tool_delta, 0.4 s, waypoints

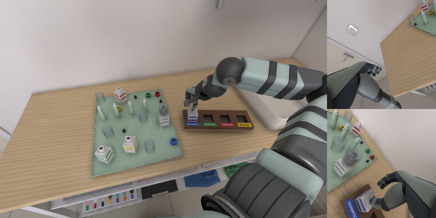R 116 470 441, 2 100 0, -28 1 96, 34, tips 13 16 105, 19 62 106, 5 62 106, -8 34 52. L -494 394 83, 0 100 0, 54 0 -84, 81, tips 13 10 103, 18 -89 104, 3 -89 105, -11 -90 102. Base. Head -33 48. Camera 598, 0 75 66, 100 0 0

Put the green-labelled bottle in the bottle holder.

R660489466499501462499t500500500i500500500m500500500r500500502 L499500500500500500500 B500500500
